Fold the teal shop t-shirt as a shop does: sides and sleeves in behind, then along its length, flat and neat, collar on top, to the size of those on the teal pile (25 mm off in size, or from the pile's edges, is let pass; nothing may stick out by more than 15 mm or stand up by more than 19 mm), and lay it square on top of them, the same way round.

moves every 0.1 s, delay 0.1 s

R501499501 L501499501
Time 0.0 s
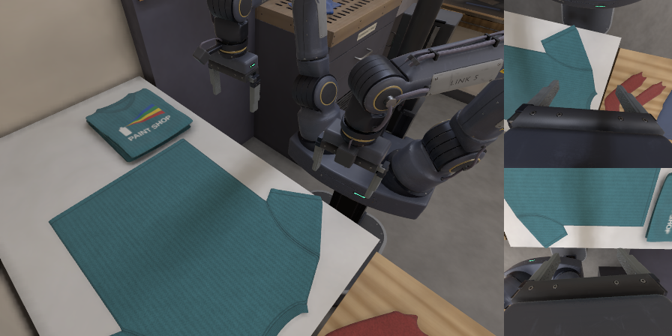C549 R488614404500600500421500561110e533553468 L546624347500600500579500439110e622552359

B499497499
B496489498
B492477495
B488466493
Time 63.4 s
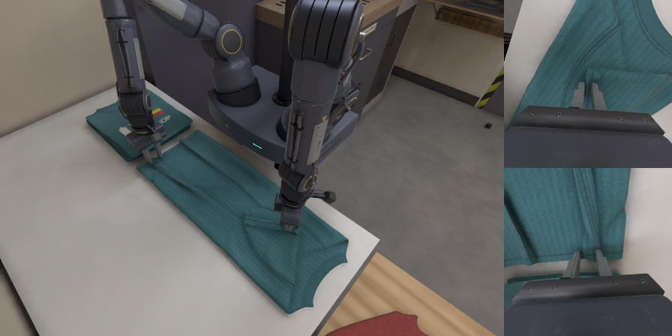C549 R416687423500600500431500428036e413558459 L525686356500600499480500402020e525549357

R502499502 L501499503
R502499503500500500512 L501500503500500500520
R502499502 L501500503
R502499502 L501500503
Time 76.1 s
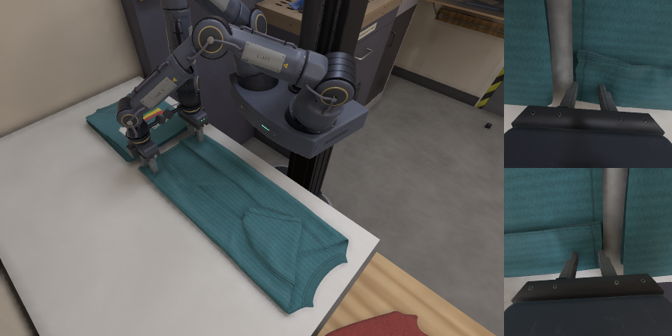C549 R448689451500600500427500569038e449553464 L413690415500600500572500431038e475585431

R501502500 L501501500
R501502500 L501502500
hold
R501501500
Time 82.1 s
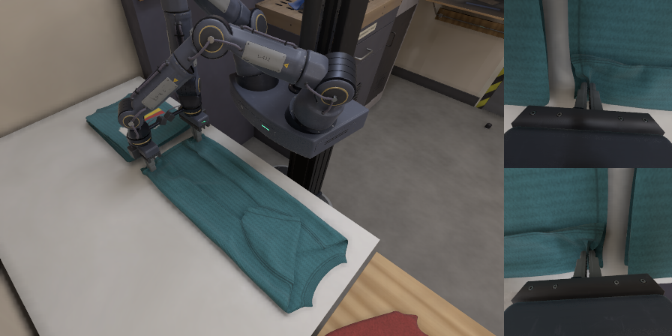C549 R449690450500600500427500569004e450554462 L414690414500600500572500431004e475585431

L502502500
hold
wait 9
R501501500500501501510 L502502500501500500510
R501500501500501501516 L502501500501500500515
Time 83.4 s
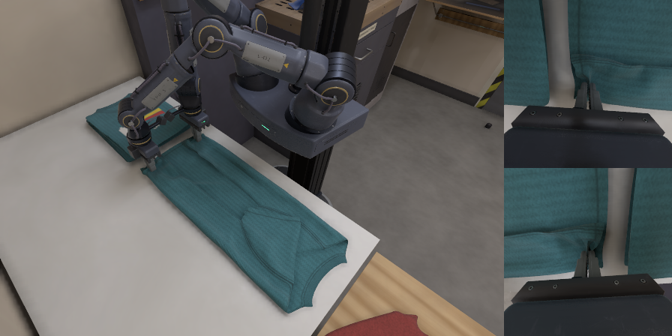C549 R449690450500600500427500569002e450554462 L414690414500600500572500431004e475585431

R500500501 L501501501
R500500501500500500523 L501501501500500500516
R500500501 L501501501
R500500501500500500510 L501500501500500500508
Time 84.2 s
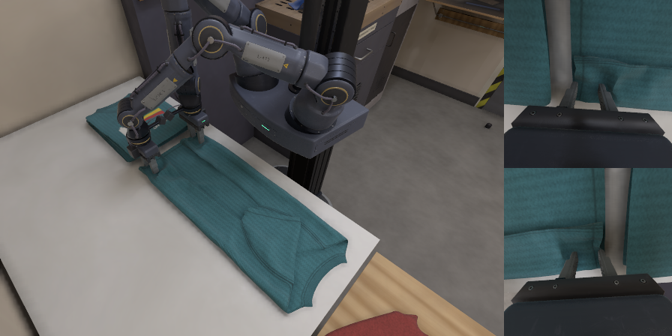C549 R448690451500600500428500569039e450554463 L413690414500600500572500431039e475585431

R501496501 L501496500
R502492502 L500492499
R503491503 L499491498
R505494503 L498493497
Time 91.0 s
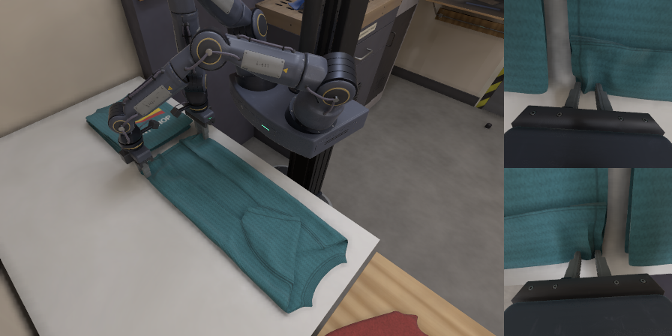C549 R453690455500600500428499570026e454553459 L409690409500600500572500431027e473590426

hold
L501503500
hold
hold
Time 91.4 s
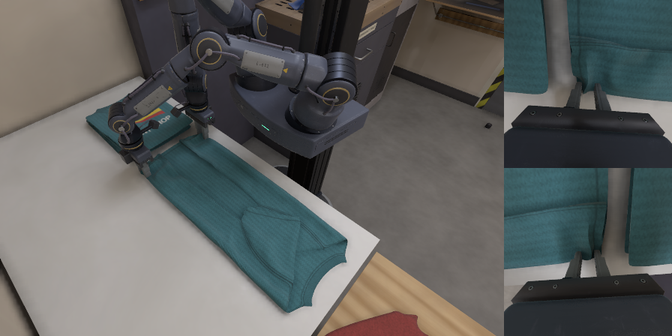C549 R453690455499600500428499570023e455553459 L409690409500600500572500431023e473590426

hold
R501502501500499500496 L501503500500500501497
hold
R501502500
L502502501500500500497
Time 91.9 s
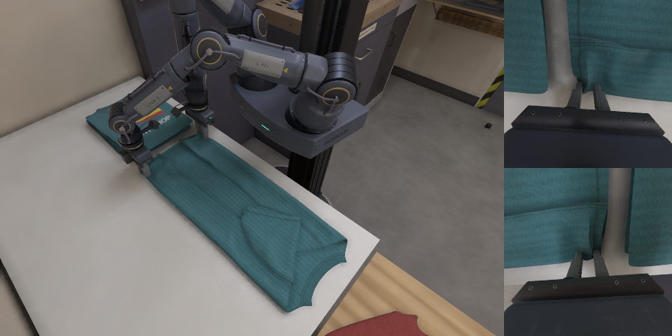C549 R453690456499600500428499569020e455553458 L409690409500600500572500431021e473590426

hold
L501503500
R501502500500500500496 L501503500500500500497
hold
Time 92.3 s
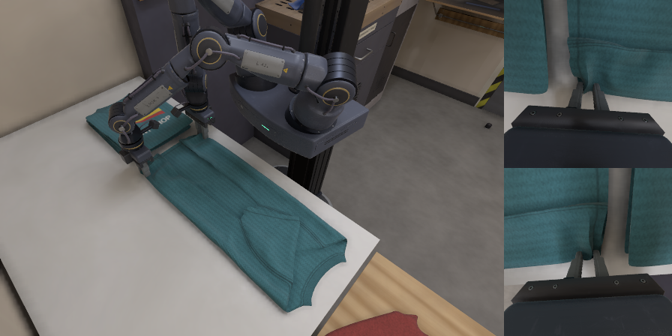C549 R453690455499600500428499569020e455553458 L409690409500600500572500431017e473590426

hold
hold
hold
hold
R501502501500500500496 L502502500500499500497
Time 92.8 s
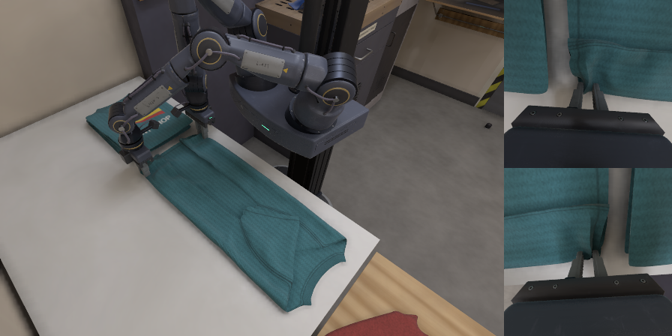C549 R453690455499600500428499569017e455553458 L409690409500600500572500431017e473590426

hold
L501503501
hold
R501502501500500499496 L502503500500500500495
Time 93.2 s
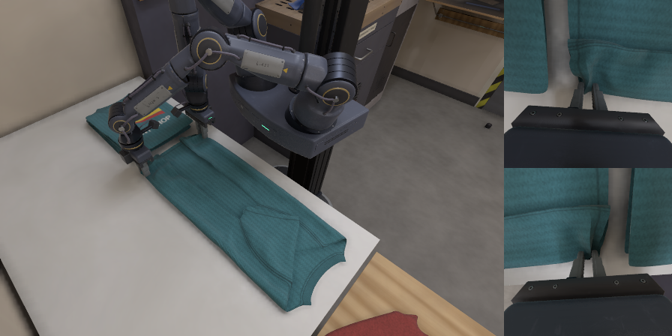C549 R453690455499600500428499569014e455553458 L409690409500600500573500431015e473590426

hold
R501502500500500500497 L501503500500500500497
hold
hold
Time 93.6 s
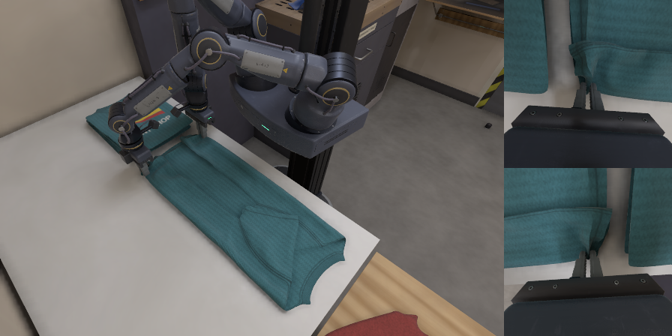C549 R453690455499600500428500569007e454553459 L409690409500600500573500431007e473590426

hold
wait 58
R501499500 L502500500
R501497500 L502497500
R502494500500500499500 L502495499500500501500
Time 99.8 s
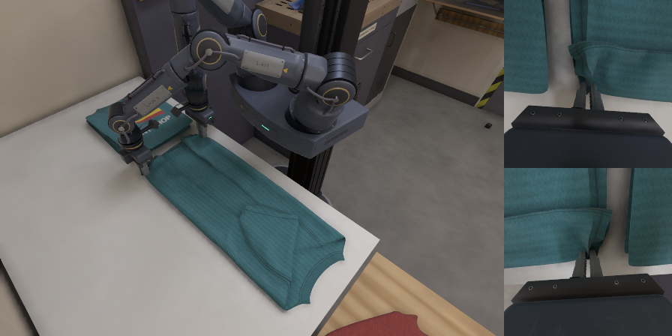C549 R453690455499600500428500569006e455553459 L409690409501600500573500431007e473590426

R503492499500500499495 L503492499
R503490499 L503489499
R504489498 L504488498
R505487497 L504486496
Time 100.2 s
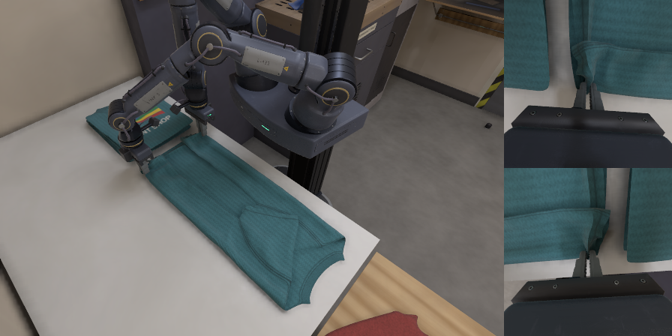C549 R454686455500600500428500569006e454550463 L410687409500600500573501431007e474586426

R506485496 L506485495
R508483494 L508483494
R510482492 L510481492
R511480490 L511479490
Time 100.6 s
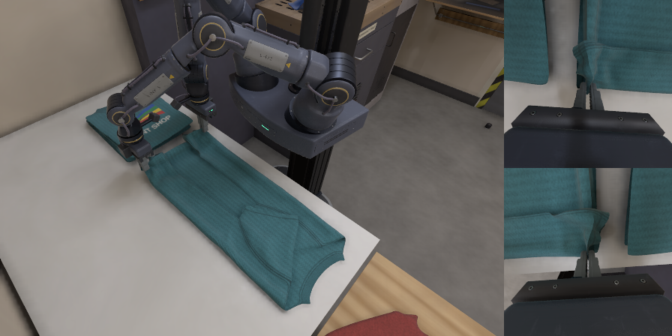C549 R456680453500600500428500569003e456545469 L412680406500600500573501431007e476581426

R513479488 L513479488
R514479487 L514479487
R515480487 L515479487
R514481487 L515481487
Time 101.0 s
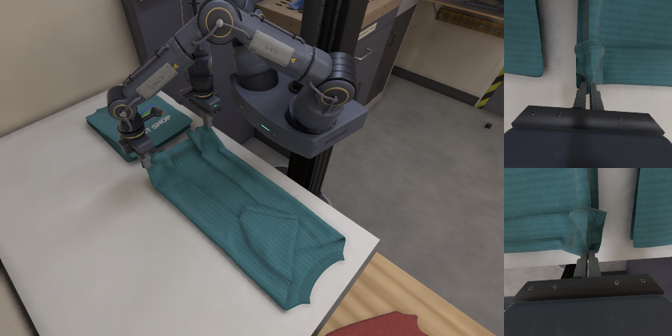C549 R461671448500600500428500569003e461540475 L417671401499600500573501431007e480572424

R515482487 L515482487
R515483487 L515483487
R515484486 L515483486
R516484486 L516484485
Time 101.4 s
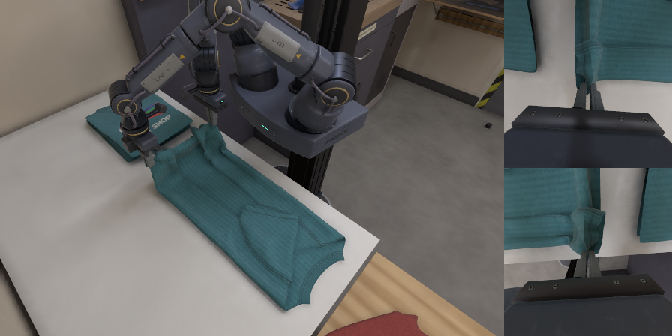C549 R467663442500600500428500569003e466536479 L423664395500600500573501431007e485564421

R516486486 L516486486
R516487486 L516486486
R515488487 L515487486
R514488487 L514489487e508491497
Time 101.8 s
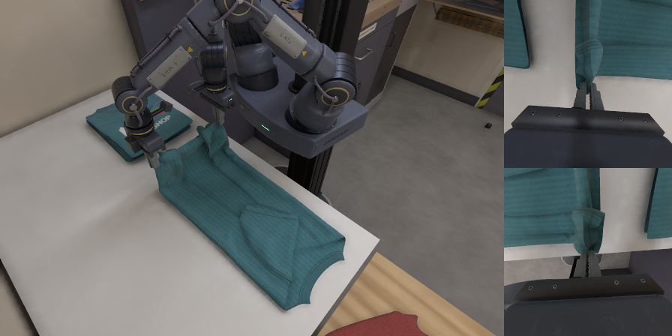C549 R473658435500600500428500569003e469534480 L430658389500600500573501431007e489558418

R513490488 L513490488
R512491489 L512491490
R511493491 L511493491
R506496495 L507495495
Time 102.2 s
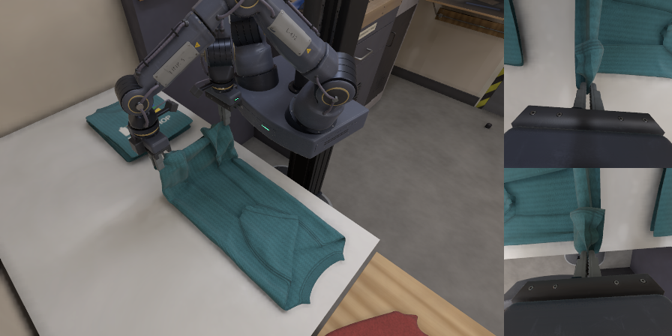C549 R478653430500600500428500569003e472534479 L435654384500600500573501431007e493554416

hold
hold
hold
hold
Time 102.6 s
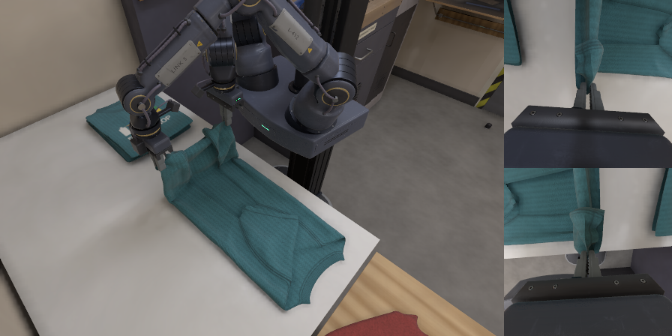C549 R479653429500600500428500569003e473534479 L436653383500600500573501431007e494553416

hold
hold
L500499501
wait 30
B500502500
B498510500
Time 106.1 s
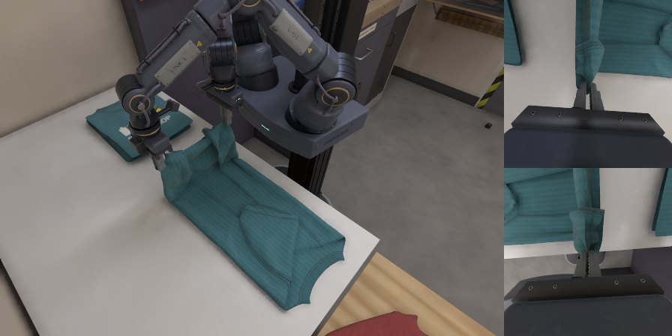C549 R479653429500600500428500569003e473534479 L436653383500600500573500431007e494553416

B496522500
B494535500
B493545500
B491553501
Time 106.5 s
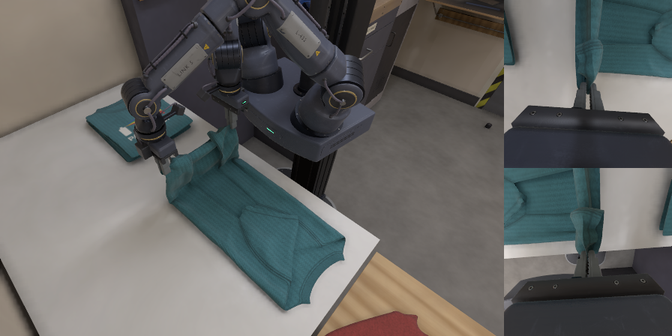C549 R485653424500600500428501569003e479534473 L441653378500600500573500431007e500553410

B490560501
B489563500
B489564500
B489563501
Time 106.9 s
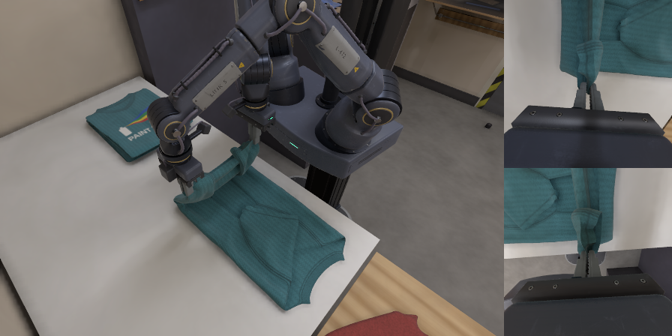C549 R503653406500600500428500569003e497534455 L460653360500600500573500431007e518553392

B491558501
B492551500
B493542500
B494531500
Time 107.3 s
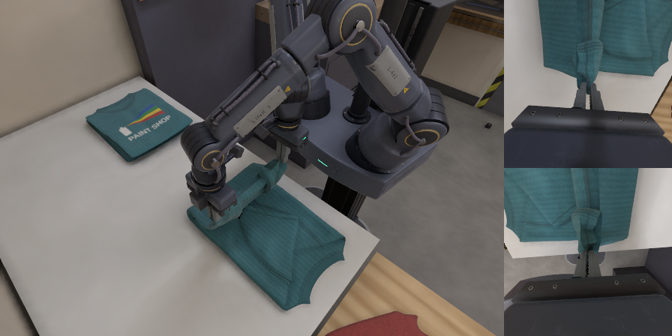C549 R522653388500600500427500569003e515534437 L478653341500600501573501432007e536553374

B496520500
hold
hold
hold
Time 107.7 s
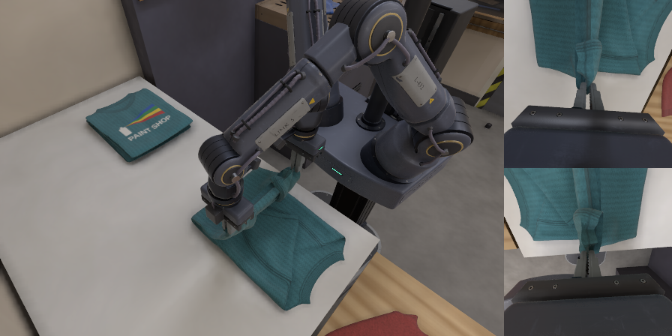C549 R529653381500600500427500569003e522534431 L485653335499600501573501432007e543553368

hold
hold
hold
hold
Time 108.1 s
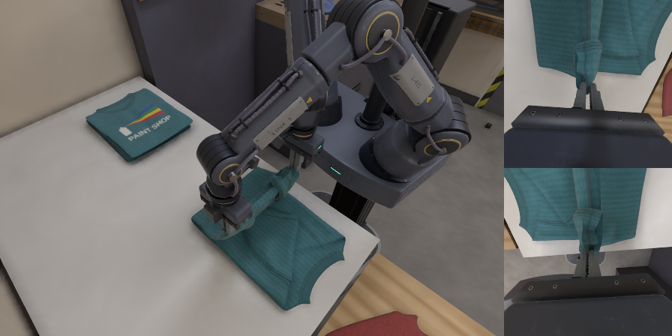C549 R528653382500600500427500569003e522534431 L485653335500600500573500432007e543553368

hold
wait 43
R504503498 L503503497
R507507494 L506506493
R510509491 L508508490
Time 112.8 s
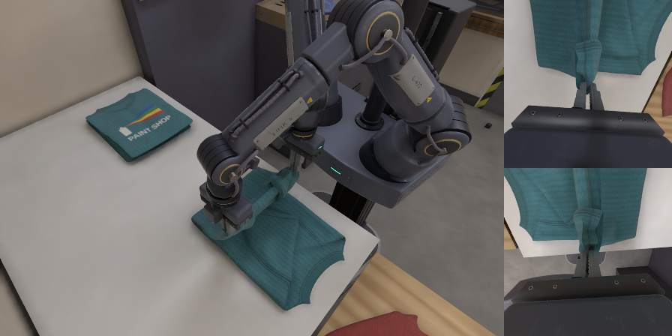C549 R529653382500600500427500569003e522534430 L485654335500600500573500432007e543553368

R511510490 L508509489
R512511491 L509511489
R513513490 L511513488
R513514489 L511513487
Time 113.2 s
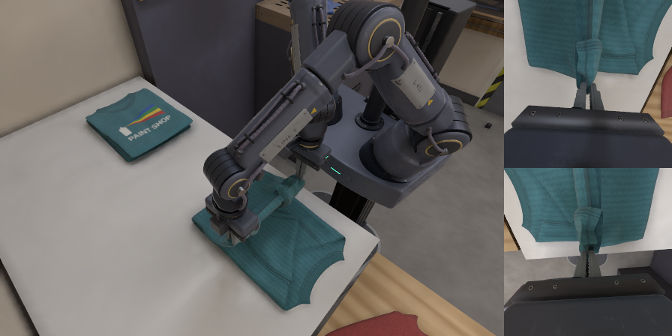C549 R533658377500600500427500569003e524536423 L488658330500600500573500431007e543554365

R514515488 L512514487499501500500
R513515488 L512515488
R513516489 L513516489500500500500
R513516490 L513516489
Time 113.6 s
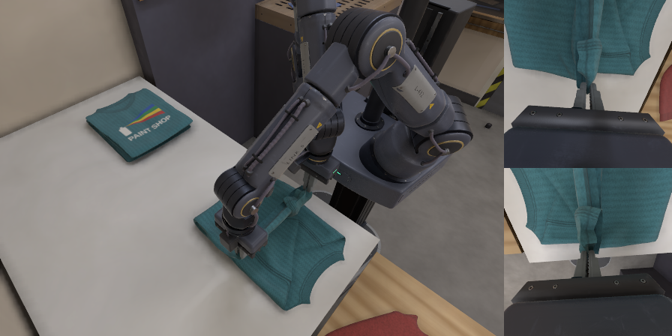C549 R538665372500600500427500569003e528540413 L493665325500600500572500431007e542556360

R513517490 L513516489
R512516490 L512516490
R511515491 L511515492
R510515492 L510515492
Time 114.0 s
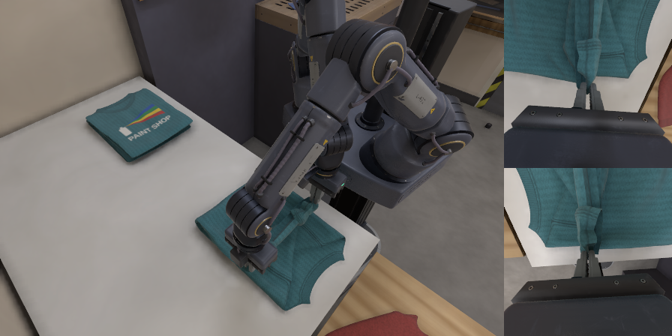C549 R543672367500600500427500569003e532546405 L498672320500600500572500431007e541558355

R509514493 L508513493
R508513494 L508512494
R507511496 L507511495
R506509496 L506509496
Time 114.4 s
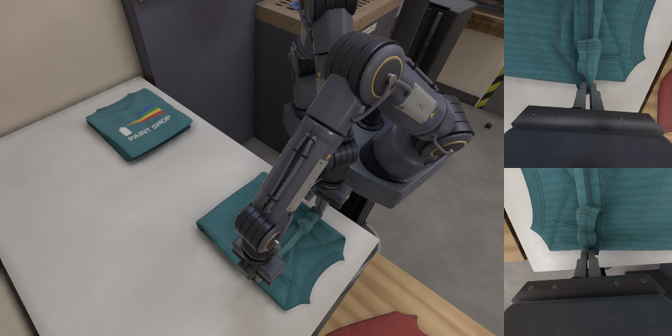C549 R547678364500600500427500569003e535551399 L502678316500600500573500431007e541561351

R505507496 L505507497
R503504499 L503504498
L501501500
hold
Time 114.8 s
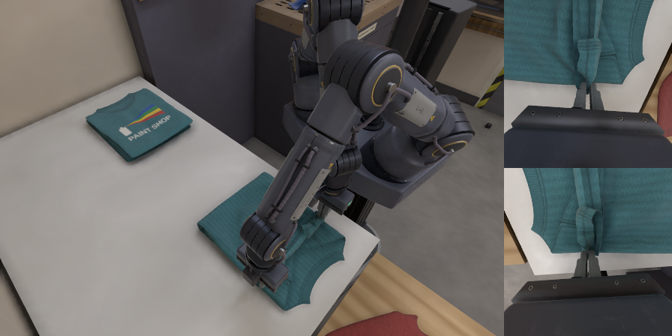C549 R549682362500600500428500569003e537553396 L504682314500600500573500431007e540562349

hold
hold
hold
L500499501
hold
hold
L500499501
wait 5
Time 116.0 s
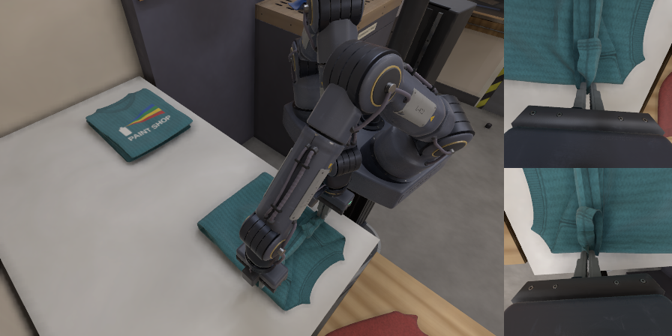C549 R549682362500600500427500569003e537553396 L503682315500600500573500431007e540563349

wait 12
R501501500 L502500500
R502502498 L503501499
R504502497 L504502498
R504503497 L504503498
R504504498 L505503497
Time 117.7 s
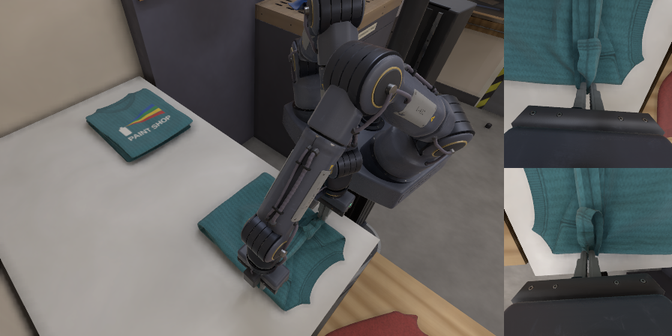C549 R549682361500600500427500569003e537554395 L504682314500600500573500431007e540563349

R504503498 L505503497
R504502497 L504503497
R503502498500500500511 L503502498499500500507
L502501499
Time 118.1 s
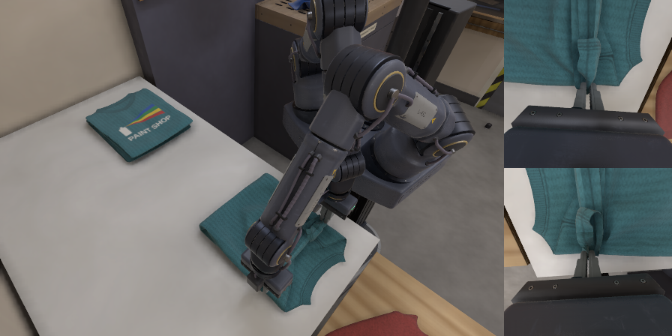C549 R551684360500600500427500569003e539556394 L506684312500600500573500431007e541563347

R501500500
R501500500 L501499501
hold
hold
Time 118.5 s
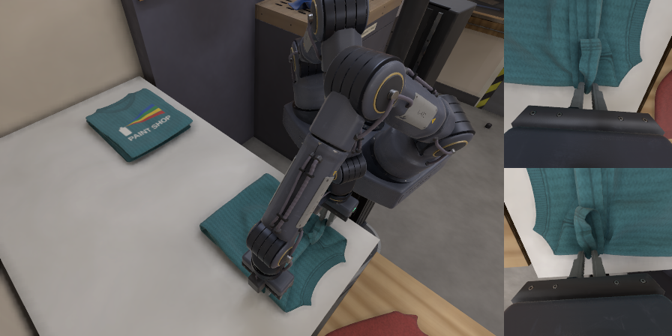C549 R551684359500600500427500569014e539556393 L507684312500600500573500431014e541564347

R500499501499501500514 L500499501500500500514
hold
R501499501500500501500 L501499500
R501500501
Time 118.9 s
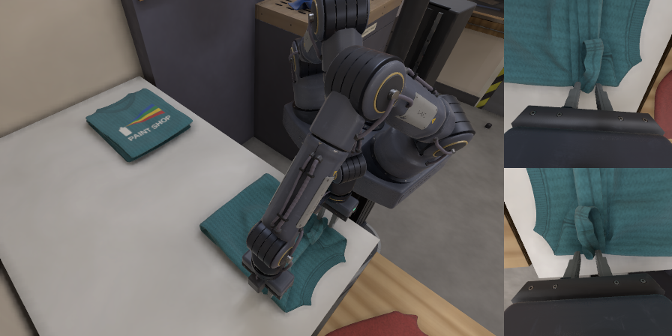C549 R551684359500600500428500569028e539556393 L507684312500600500573500431028e541564347

R501500501500500500514 L501499501500500500514
hold
L501499501
hold
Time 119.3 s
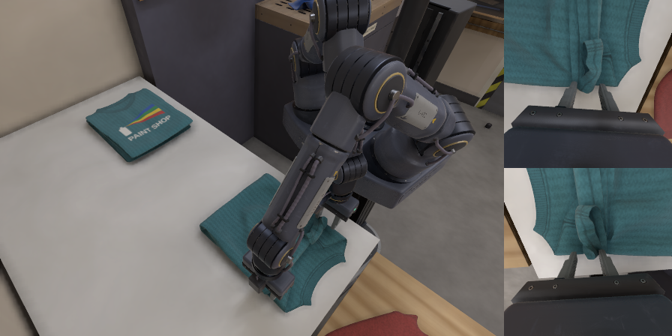C549 R551684359500600500428500569042e540556393 L507684312500600500572500431042e541564347

R501499501500500500514 L501499500500500500514
R501499500
hold
hold
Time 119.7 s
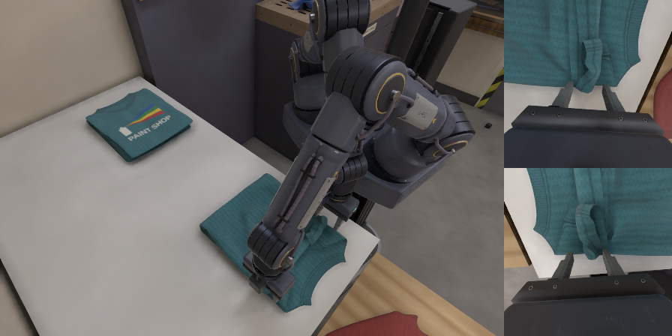C549 R552684359500600500428500569056e540556393 L507684311500600500572500431056e541563346

R500500501500500500514 L500499501500500500514
R501500501 L501499501
hold
R501499500
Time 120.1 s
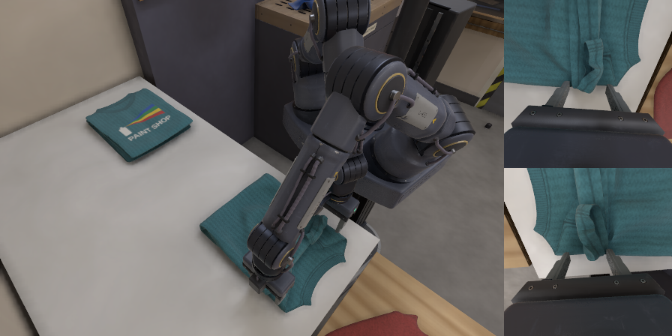C549 R552684359500600500428500569070e540556393 L507684311500600500572500431070e541563346

hold
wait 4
R500499502
hold
hold
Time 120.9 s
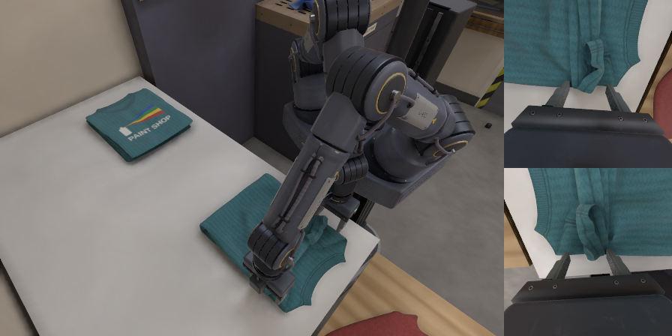C549 R552684359500600500428500569070e540556393 L507684311500600500572500431070e541563346

R500500501
hold
R500500501500500500508 L500500501500500500508
R498500501 L500500503
R496500502500499500513 L500500506500500500513
R494501501 L500501508
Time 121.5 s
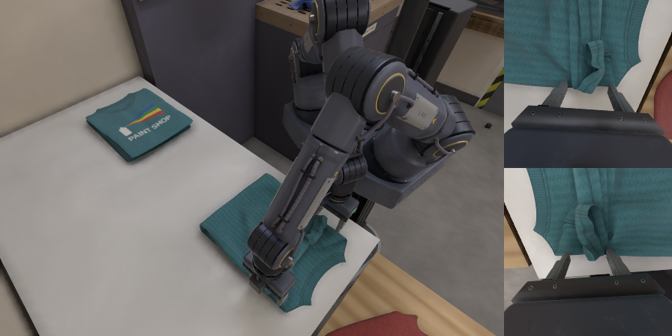C549 R551685359500600500428500569070e539556393 L507685312500600500572500431083e541564346

R494502500499500500514 L501502508
R495503498 L503502507
R496503497 L505502507
R495503495 L506503508
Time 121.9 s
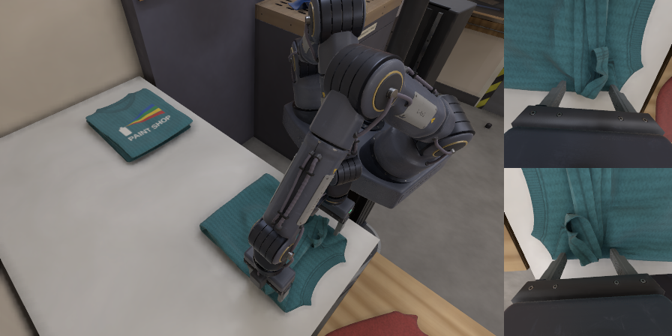C549 R549686358500600500427500569084e538557392 L508686315500600500572500431083e540563347

R493504494 L508504509
R492505493 L509505510
R493505492500500500497 L510505510500500500497
R500503492 L510503504
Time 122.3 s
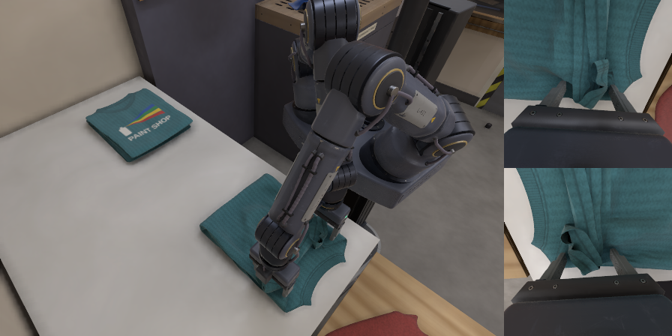C549 R546688355500600500428500569084e536559391 L511688318500600500573500431083e541563348

R507501492500500500493 L510501497499500500504
R510500492 L510499492
R510499492500500500490 L511499491500500499490
R510499492 L510500491
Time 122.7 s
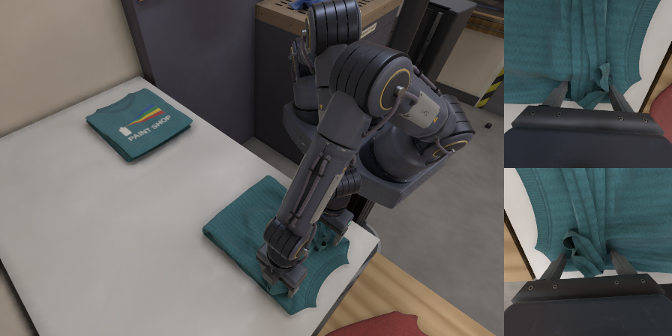C549 R548688351500600500428500569084e536562389 L515688316500600500573500431073e542562347

R510500492 L510500492500500500495e502501495
R510500492499500500490 L510499492
R510499492499500500490 L510499492499500500495
R511499492 L510499491
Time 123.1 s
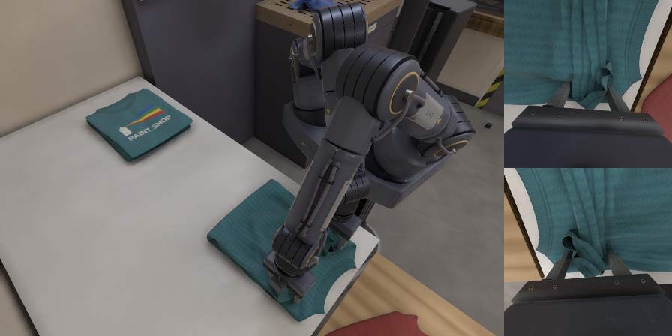C549 R552688347500600500428500569065e539563388 L519688313500600500573500431063e544562344

R511500492500500500494 L510499491500500500495
R510500492 L511499492
R510499491500500500496 L511500492500500500496
R510499492 L510499492
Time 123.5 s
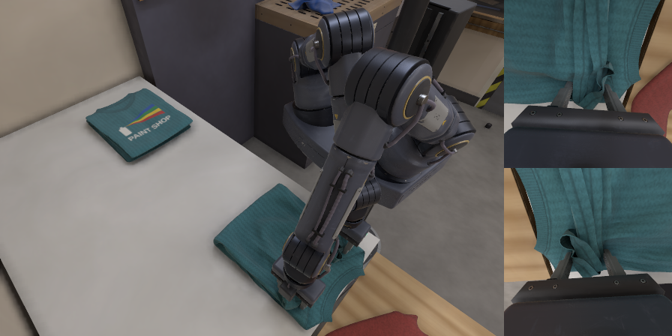C549 R556688343499600500428499569054e542565386 L524688309500600500573500431054e546561340

R510499493500500500497 L509499493500500500497
R509497493 L508497494
R508495494499500500497 L508495494500500499497
R507491495 L508490494
